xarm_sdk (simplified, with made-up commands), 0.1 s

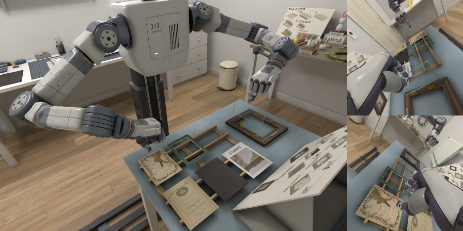R 366 -238 129, 1 21 -98, 2 98 21, 19, tips 15 23 125, 15 70 125, 6 44 75, -10 40 66, -21 39 59. L 429 191 159, -2 -24 -97, -8 97 -24, 0, tips 16 -46 122, 16 -59 124, 7 -45 63, -10 -43 56, -22 -42 51. Base. Camera 813 -448 571, -69 45 -57, 59 80 -7
right.set_servo_cartesian([366.3, -238.2, 129.2, 167.7, 0.2, 178.9])
right.set_gripper_position(168)
right.move_thumb(14.9, 22.9, 124.6)
right.move_index(15.3, 70.3, 125.2)
right.move_middle(6.4, 43.6, 74.6)
right.move_ring(-9.7, 40.1, 65.7)
right.move_little(-21.5, 39.0, 59.3)
left.set_servo_cartesian([429.4, 191.4, 159.1, -166.3, -2.1, -175.7])
left.set_gripper_position(0)
left.move_thumb(15.8, -45.7, 122.4)
left.move_index(15.9, -58.6, 123.9)
left.move_middle(6.5, -44.9, 62.7)
left.move_ring(-10.0, -43.1, 55.9)
left.move_little(-21.6, -41.5, 51.0)
base.move(0.0, 0.0, 0.0)

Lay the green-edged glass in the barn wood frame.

right.set_servo_cartesian([366.7, -238.5, 129.3, 167.7, 0.1, 179.0])
right.set_gripper_position(169)
right.move_thumb(14.8, 22.9, 124.6)
right.move_index(15.1, 70.5, 125.3)
right.move_middle(6.0, 43.7, 74.3)
right.move_ring(-9.8, 40.5, 66.1)
right.move_little(-21.3, 39.0, 59.1)
left.set_servo_cartesian([439.5, 224.3, 146.1, -155.8, -2.7, -175.7])
left.move_thumb(16.6, -52.2, 119.8)
left.move_index(16.5, -53.2, 122.3)
left.move_middle(6.5, -44.6, 63.3)
left.move_ring(-10.1, -43.4, 55.7)
left.move_little(-21.2, -41.5, 51.0)
base.move(0.0, 0.1, 0.0)
